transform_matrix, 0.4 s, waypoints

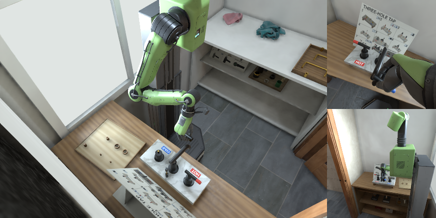R 310 -301 220, 19 23 -96, -10 -96 -25, 10, tips 15 33 124, 23 58 125, 7 58 124, -10 43 56. Camera 604 -784 1160, -42 45 -79, 76 65 -3
matrix: 0.977 -0.101 0.186 0.310 -0.143 -0.964 0.226 -0.301 0.157 -0.247 -0.956 0.220; gripper: 0.010; thumb: 0.015 0.033 0.124; index: 0.023 0.058 0.125; middle: 0.007 0.058 0.124; ring: -0.010 0.043 0.056

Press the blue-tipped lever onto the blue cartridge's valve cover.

matrix: 0.998 0.047 -0.051 0.246 0.045 -0.998 -0.035 -0.401 -0.052 0.033 -0.998 0.220; gripper: 0.000; thumb: 0.018 0.058 0.115; index: 0.022 0.045 0.120; middle: 0.006 0.048 0.119; ring: -0.010 0.044 0.056
